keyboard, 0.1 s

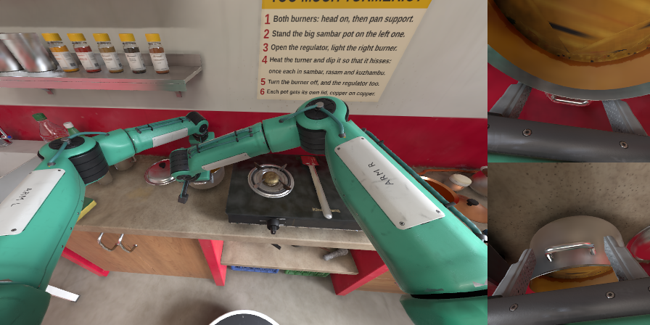R -178 488 459, -2 87 50, -100 2 -6, 83. L -193 494 682, -2 92 39, -100 1 -7, 85. Base. Head -1 40. Camera 1364, 0 65 76, 100 0 0

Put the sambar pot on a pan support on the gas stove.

R> a1 f3 w2 L> f2 w1
